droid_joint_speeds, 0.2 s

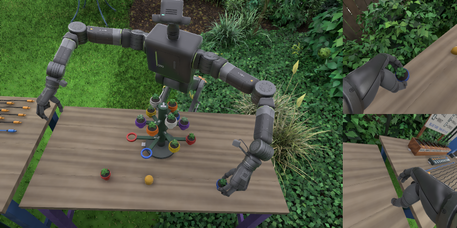R joints 115 61 -110 87 -105 50 -123, 632 -379 144, 7 20 -98, 94 -33 0, 60, tips 15 9 125, 24 84 126, 7 84 126, -10 41 66, -22 39 59. L joints 106 74 -106 67 123 -46 -7, 578 510 116, 4 -40 -92, -99 -10 0, 41, tips 15 -19 124, 23 -75 125, 6 -74 125, -10 -41 58, -22 -41 52. Torso joints 176. Base. Camera 1063 421 998, -63 -24 -74, -43 90 7

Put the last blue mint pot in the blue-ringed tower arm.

[0.00, 0.00, 0.00, 0.00, 0.00, 0.00, 0.00, 0.37, 0.000, 0.000, 0.000, 0.000, 0.000, 0.000, 0.000, 0.000, 0.000, 0.000, 0.000, 0.000, 0.000, 0.000, 0.000, -0.02, -0.27, 0.23, -0.02, 0.12, -0.39, -0.36, 0.72, 0.000, 0.000, 0.000, 0.000, 0.000, 0.000, 0.000, 0.000, 0.000, -0.005, -0.004, -0.003, -0.001, -0.004, -0.008, 0.000, 0.000, 0.000, 0.00]
